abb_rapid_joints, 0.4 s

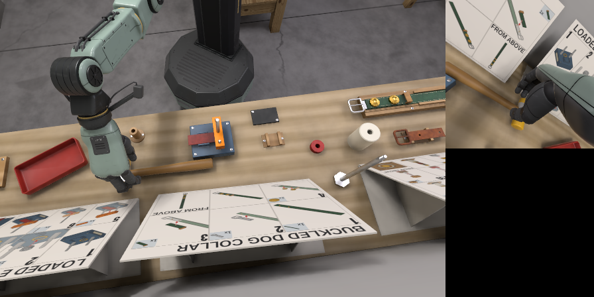R joints -19 62 48 12 -76 -18, 834 322 70, -1 0 -100, 79 61 -1, 40, tips 19 27 149, 30 86 150, 8 85 150, -13 48 80. Torso joints 511. Base. Camera 866 622 708, -29 -18 -94, -50 87 -1
MoveAbsJ [-19.0,61.9,48.3,11.6,-75.6,-17.6], vmax, fine, tool0;
g_MoveTo 39.6;
Set_thumb [19.4,26.8,148.9];
Set_index [30.5,85.5,150.2];
Set_middle [8.1,85.5,149.8];
Set_ring [-13.4,48.4,79.6];
Set_torso [510.7];
Set_base [0.0,0.0,0.0];

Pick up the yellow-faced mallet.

MoveAbsJ [-19.0,61.1,47.7,11.7,-73.6,-18.6], vmax, fine, tool0;
g_MoveTo 39.4;
Set_thumb [19.4,26.9,148.9];
Set_index [30.5,85.4,150.2];
Set_middle [8.1,85.3,149.8];
Set_ring [-13.1,48.6,79.1];
Set_base [-0.1,0.0,0.0];
